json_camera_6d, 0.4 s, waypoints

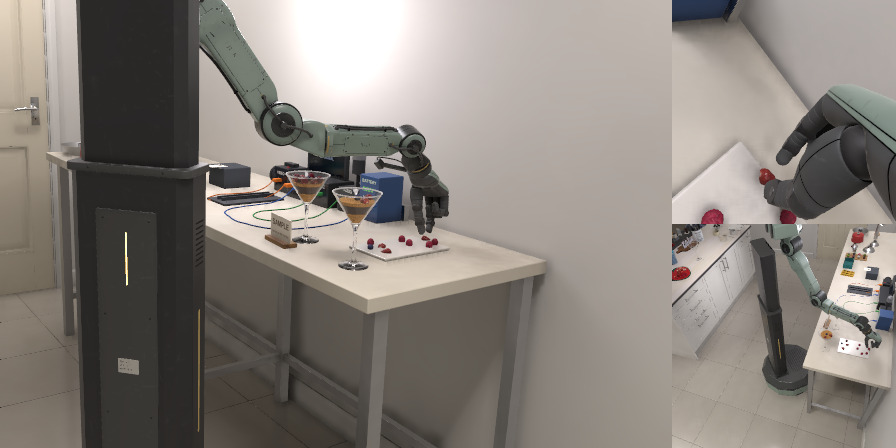R 244 8 1920, 1 99 10, 60 -8 79, 10, tips 20 36 149, 21 77 150, 8 53 89, -13 48 80. Base. Camera 478, 5 -97 -23
{"arm": {"position": [0.244, 0.008, 1.920], "rotation": [-0.799, -0.057, 0.599, 0.601, -0.084, 0.795], "gripper": 0.010, "thumb": [0.020, 0.036, 0.149], "index": [0.021, 0.077, 0.150], "middle": [0.008, 0.053, 0.089], "ring": [-0.013, 0.048, 0.080]}, "base": [0.000, 0.000, 0.000]}

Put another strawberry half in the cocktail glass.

{"arm": {"position": [0.242, 0.020, 1.922], "rotation": [-0.866, -0.146, 0.478, 0.499, -0.184, 0.847], "gripper": 0.010, "thumb": [0.020, 0.036, 0.149], "index": [0.020, 0.076, 0.150], "middle": [0.008, 0.053, 0.089], "ring": [-0.013, 0.048, 0.080]}, "base": [0.000, 0.000, 0.000]}
